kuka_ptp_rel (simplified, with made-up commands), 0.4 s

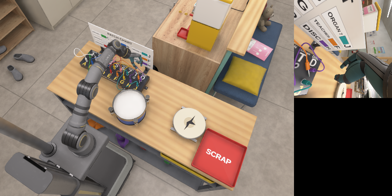R joints -7 48 2 51 -48 70 40, 636 -49 202, -25 -44 -87, 87 -49 0, 13, tips 13 21 105, 13 57 106, 5 36 62. Torso joints 579. Base. Camera -6 -469 1259, 39 22 -89, 48 -87 0

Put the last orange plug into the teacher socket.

PTP_REL {A1 -2.47, A2 14.07, A3 -2.55, A4 -11.36, A5 -0.76, A6 5.40, A7 3.69}
GRIP(13.4)
